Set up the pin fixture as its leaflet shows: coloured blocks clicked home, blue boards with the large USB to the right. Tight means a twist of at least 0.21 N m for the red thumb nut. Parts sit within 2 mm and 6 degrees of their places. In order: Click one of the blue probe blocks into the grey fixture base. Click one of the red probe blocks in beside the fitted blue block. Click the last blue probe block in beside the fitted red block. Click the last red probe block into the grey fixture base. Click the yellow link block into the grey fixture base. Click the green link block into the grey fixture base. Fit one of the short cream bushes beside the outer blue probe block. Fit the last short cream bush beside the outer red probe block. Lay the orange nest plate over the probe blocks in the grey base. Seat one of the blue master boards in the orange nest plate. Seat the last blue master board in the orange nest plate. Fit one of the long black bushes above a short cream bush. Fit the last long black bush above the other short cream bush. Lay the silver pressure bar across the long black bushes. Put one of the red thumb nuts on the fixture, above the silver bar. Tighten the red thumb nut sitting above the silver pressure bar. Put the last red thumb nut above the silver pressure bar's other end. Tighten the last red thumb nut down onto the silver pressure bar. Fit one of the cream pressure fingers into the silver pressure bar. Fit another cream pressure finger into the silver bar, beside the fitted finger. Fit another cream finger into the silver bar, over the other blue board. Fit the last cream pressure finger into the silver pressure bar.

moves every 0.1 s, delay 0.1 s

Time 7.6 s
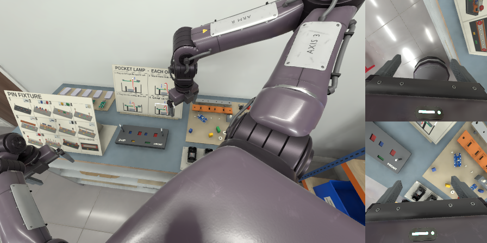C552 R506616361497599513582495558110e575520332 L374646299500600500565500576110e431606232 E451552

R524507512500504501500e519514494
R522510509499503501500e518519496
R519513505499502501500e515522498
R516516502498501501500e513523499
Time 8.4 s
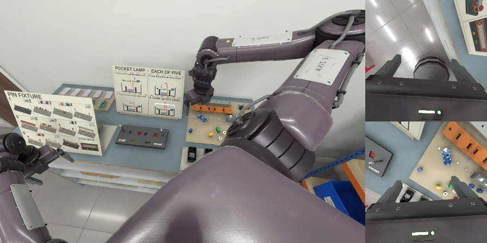C552 R520627367494599509585501553110e587534328 L374646299500600500565500576110e430606232 E451552

R500519494497495500500e500526506
R497518493498494500500e497522507
R496517493498493500500e496519507
R495515493498493499500e495518508
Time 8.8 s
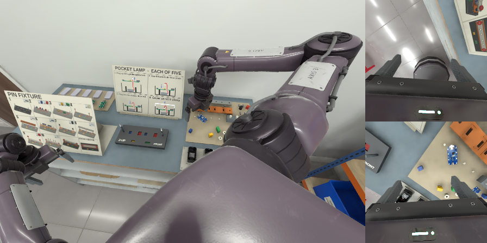C552 R520636365493600504580504559110e587543330 L374646299500600500565500576110e430606232 E451552

R494514493498493499500e493515509
R494513495499492499500e491513510
R495511496500492498500e491511509
R495509496500493498500e489510508
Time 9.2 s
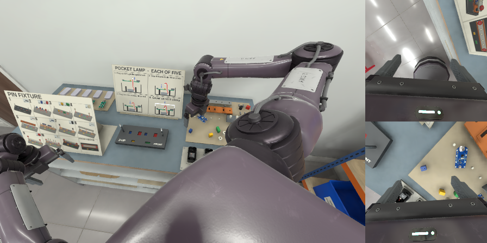C552 R518643363494600500573505568110e585549333 L374646299500600500565500576110e430606232 E451552

R496507497500493498500
R496506498500493498500
R497504498500494498500
R498503499501495498500
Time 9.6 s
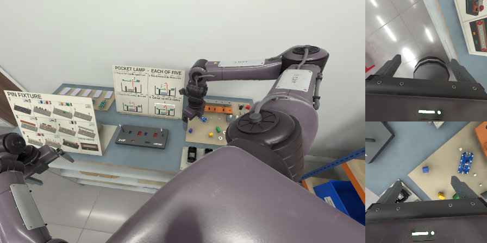C552 R516647362497600499565503576110e582552336 L374646299500600500565500576110e430606232 E451552

R498502499501496499500
R498502499500497499500e494503505
R499501500500497499500e494502505
R499500500501498499500e496501504
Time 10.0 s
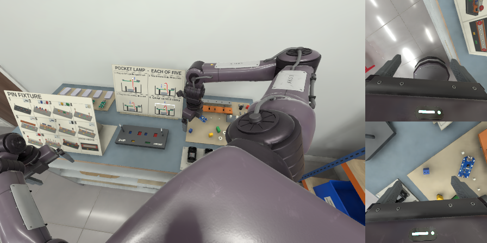C552 R515648362499600499560501580110e580554337 L374646299500600500565500576110e430606232 E451552

Re497501503
hold
hold
hold
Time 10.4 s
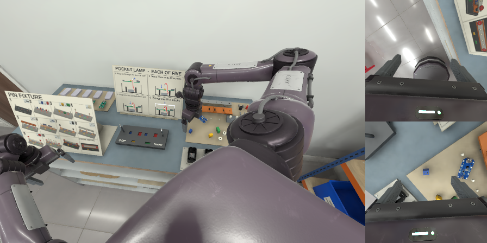C552 R514649363500600500559500581110e579554338 L374647299500600500565500576110e430606231 E451552

hold
R501499498
R501498497
hold
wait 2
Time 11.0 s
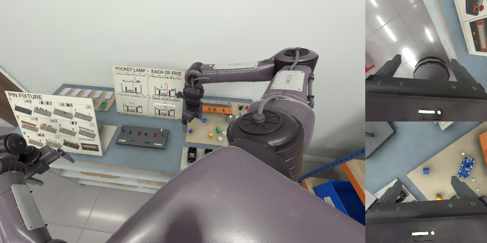C552 R515649362500600500559500581110e579554337 L374647299500600500565500576110e430606231 E451552

R500498499500500500460
R500498499500500500460
R500507499500499500460
R500517498500499500460
R501519498500500500460
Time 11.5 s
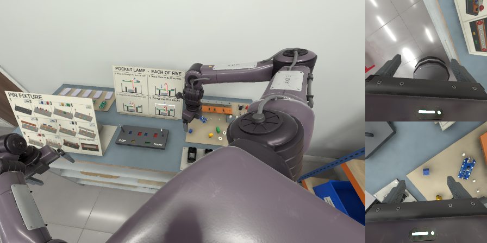C552 R515653362500600500558500581078e578555338 L374647299500600500565500576110e430606231 E451552

R501514499500500500460
R500507499501500500470
hold
hold
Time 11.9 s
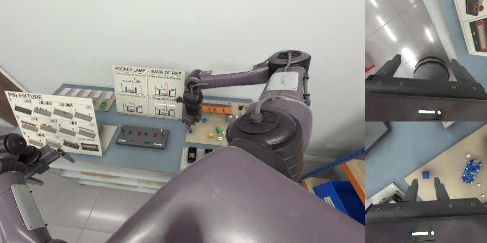C552 R515657362500600500558500581034e577556338 L374647299500600500565500576110e430606231 E451552

hold
hold
hold
R500508499
R500517499
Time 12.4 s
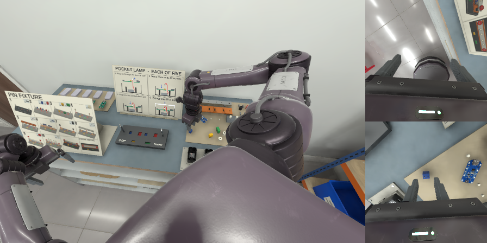C552 R515657363500600500558500581034e577556338 L374647299500600500565500576110e430606231 E451552

R500518499499500500500
R500515500
R500511499
R500507499
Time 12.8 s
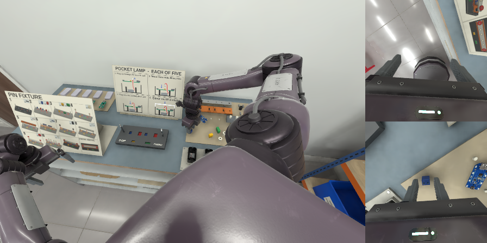C552 R515665363500600499558501581034e575559340 L374647299500600500565500576110e430606231 E451552

R500503499
hold
hold
R500499499501500500466
hold
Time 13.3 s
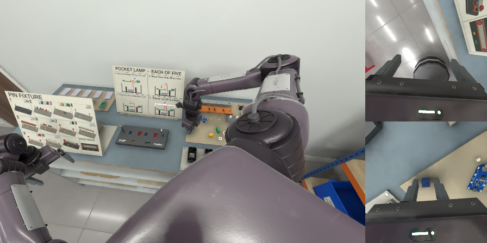C552 R514666363500600500558500581034e574560340 L374647299500600500565500576110e430606231 E451552

hold
hold
hold
hold
